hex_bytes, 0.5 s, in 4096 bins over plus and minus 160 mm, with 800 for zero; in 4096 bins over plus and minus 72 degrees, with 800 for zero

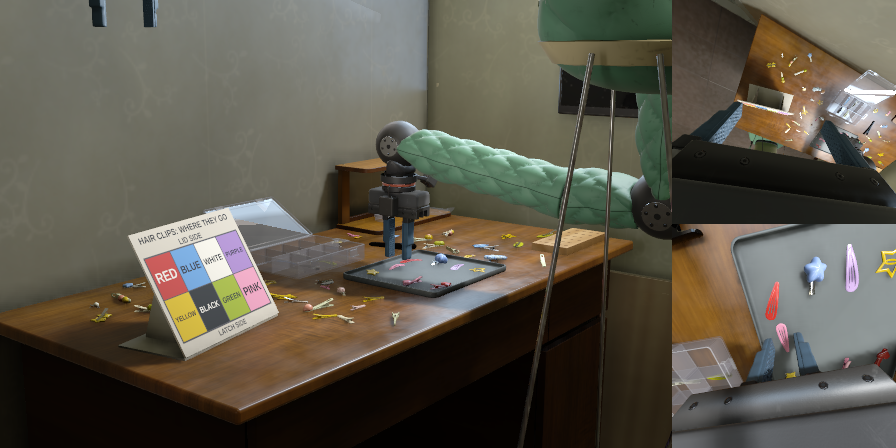R 118 416 1730, 0 100 0, 80 0 -61, 28. L -327 -21 1470, 0 100 0, 46 0 89, 110. Base. Camera 450, 0 20 98, 100 0 0

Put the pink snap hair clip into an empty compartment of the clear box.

8027FB8D2800800800BF5800800800800800800000800800800
